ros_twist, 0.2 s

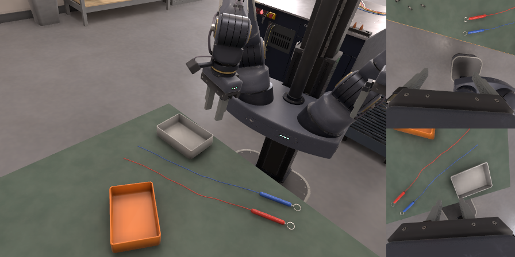R 478 -86 180, 4 -4 -100, -38 -92 3, 42. L 350 283 266, 0 0 -100, 0 -100 0, 110. Camera 1031 216 630, -64 -42 -64, -60 79 8

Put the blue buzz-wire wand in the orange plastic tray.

right_twist: {linear: {x: 0.010, y: 0.214, z: -0.038}, angular: {x: -0.05, y: -0.10, z: -0.70}}
right_gripper: {position: 0.042}
left_twist: {linear: {x: -0.073, y: 0.139, z: -0.004}, angular: {x: 0.00, y: 0.00, z: 0.00}}
left_gripper: {position: 0.110}
